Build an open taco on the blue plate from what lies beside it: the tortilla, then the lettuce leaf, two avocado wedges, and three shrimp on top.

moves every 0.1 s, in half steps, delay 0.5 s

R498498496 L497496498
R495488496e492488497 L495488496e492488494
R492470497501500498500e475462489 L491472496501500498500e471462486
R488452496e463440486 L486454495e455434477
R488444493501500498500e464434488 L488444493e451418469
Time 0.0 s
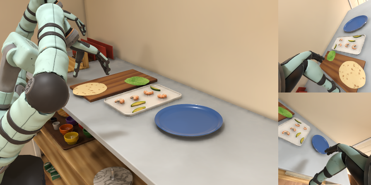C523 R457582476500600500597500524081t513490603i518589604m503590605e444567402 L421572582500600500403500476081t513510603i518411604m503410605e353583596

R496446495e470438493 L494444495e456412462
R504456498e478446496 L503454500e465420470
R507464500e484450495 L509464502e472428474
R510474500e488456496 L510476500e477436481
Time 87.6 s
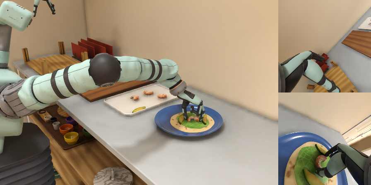C523 R542636495500600500594500466022t513517604i513565605m506538553e471571449 L377555634500600500419500442081t513510603i518411604m503410605e297550604

Rt501500500i500499500
Rt500499500i500501500
Rt500498500i500501500
Rt499498500i500502500
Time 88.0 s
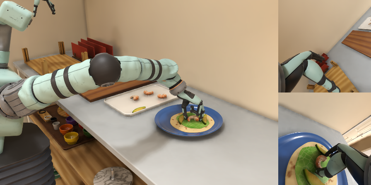C523 R542636495500600500594500466022t513517604i513565605m506538553e471571449 L377555634500600500419500442081t513510603i518411604m503410605e297550604

Rt499498500i500503500
Rt500493500i501506500m500499503
Rt500494500i500505500m500499506
Ri500502500m500499506
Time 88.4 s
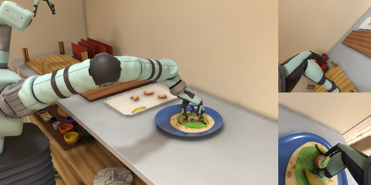C523 R542636495500600500594500466025t513515604i512567605m506538553e471571449 L377555634500600500419500442081t513510603i518411604m503410605e297550604

Rm500500505
Rm500500504
Rt500499500
R498492500
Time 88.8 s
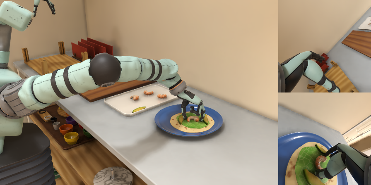C523 R542636495500600500594500466031t513510604i513571605m506537555e471571449 L377555634500600500419500442081t513510603i518411604m503410605e297550604

R496484499
R496476499
R498470500
R496458507498496500500
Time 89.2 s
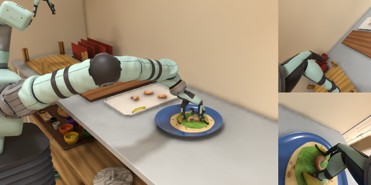C523 R542636495500600500594500466034t513508604i513572605m506536561e471571449 L377555634500600500419500442081t513510603i518411604m503410605e297550604

R490446522498490500500
R482444541500482500500
R476450556500472500500
R470460569500468500500
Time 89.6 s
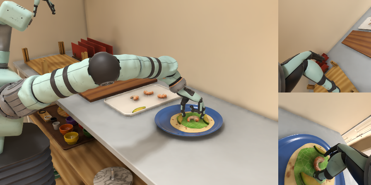C523 R542633495500600500594500466034t513507604i513572605m506536562e470570449 L377555634500600500419500442081t513510603i518411604m503410605e297550604

R467470582500466500500
R465480592500468500500
R462488596502472500500
R462492596502474500500
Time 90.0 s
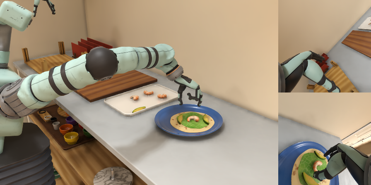C523 R539622502500600500597500476034t513507604i513572605m506537562e469566449 L377555634500600500419500442081t513510603i518411604m503410605e297550603

R462492594500472500500
R463488592500470500500
R466486588502468500500
R471488573502470500500
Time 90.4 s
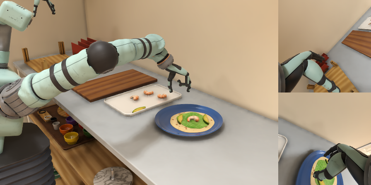C523 R531617521500600499600500500034t513507604i513572605m506537562e469563455 L377555634500600500419500442081t513510603i518411604m503410605e297550604

R479490550502478500500
R486490530502486499500
R493492513
R495494505500496500500
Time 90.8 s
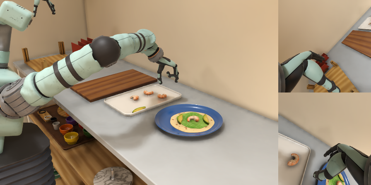C523 R522615542500600499598500522034t513507604i513572605m506537562e470562466 L377555634500600500419500442081t513510603i518411604m503410605e297550603

R498496501500498500500
hold
hold
hold
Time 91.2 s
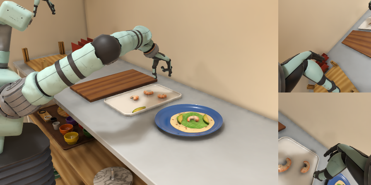C523 R518613552500600500593500536034t513507604i513572605m506537562e470562472 L377555634500600500419500442081t513510603i518411604m503410605e297550603

hold
hold
R499498496
hold
